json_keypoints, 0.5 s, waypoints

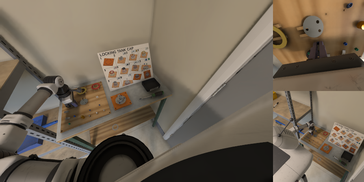R 741 224 824, 0 0 -100, -100 -6 0, 8. Base. Camera 241 -32 1386, 59 -27 -76, -41 -91 0
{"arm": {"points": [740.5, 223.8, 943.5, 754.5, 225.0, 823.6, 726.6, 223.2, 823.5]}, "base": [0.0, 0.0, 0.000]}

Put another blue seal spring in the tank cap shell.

{"arm": {"points": [739.1, 219.5, 978.1, 749.2, 220.4, 858.2, 729.0, 219.2, 858.1]}}
